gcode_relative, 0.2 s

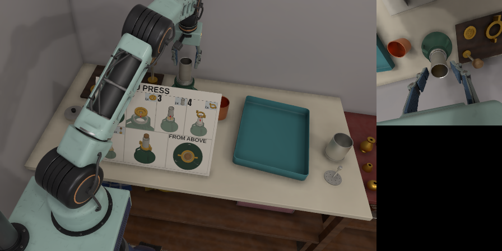R 689 -175 203, 22 1 -98, 0 100 1, 68. Base. Camera -319 -268 964, 67 4 -75, 13 -99 6

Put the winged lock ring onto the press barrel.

G91 G1 X0.2 Y0.4 Z12.9
